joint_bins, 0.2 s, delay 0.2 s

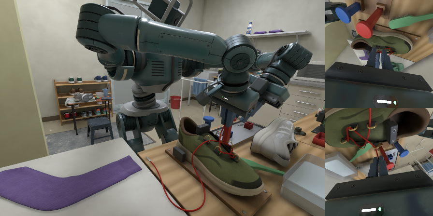R joints 105 27 -108 79 -48 72 132, 492 -51 958, -21 42 -88, -98 -7 20, 5. L joints 93 18 -88 68 -58 83 134, 504 -4 971, -27 -47 -84, 96 -14 -23, 16. Torso joints 337. Base. Camera 722 -453 1129, -77 55 -31, 57 82 5

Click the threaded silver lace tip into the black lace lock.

130 131 132 128 128 134 114 0 127 119 135 104 133 143 96 36 128 128 128 128
